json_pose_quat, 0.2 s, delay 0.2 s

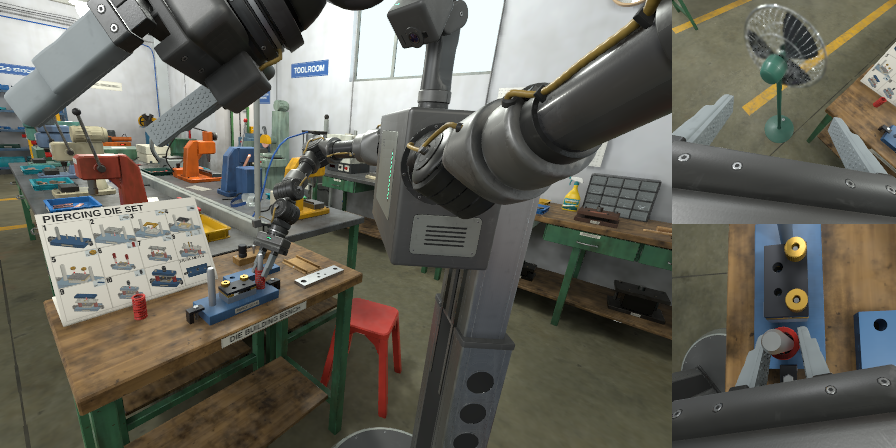R 461 -217 83, 30 47 -83, 84 -54 0, 32. L 408 449 531, 80 4 -60, -6 -99 -15, 110. Base. Camera 237 702 536, 0 -96 -29, -100 -1 6
{"right": {"position": [0.461, -0.217, 0.083], "rotation": [0.139, -0.839, -0.462, -0.253], "gripper": 0.032}, "left": {"position": [0.408, 0.449, 0.531], "rotation": [0.054, -0.892, 0.062, -0.444], "gripper": 0.110}, "base": [0.000, 0.000, 0.000]}

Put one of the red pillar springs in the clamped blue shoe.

{"right": {"position": [0.460, -0.217, 0.083], "rotation": [0.141, -0.840, -0.461, -0.249], "gripper": 0.042}, "left": {"position": [0.409, 0.449, 0.531]}}
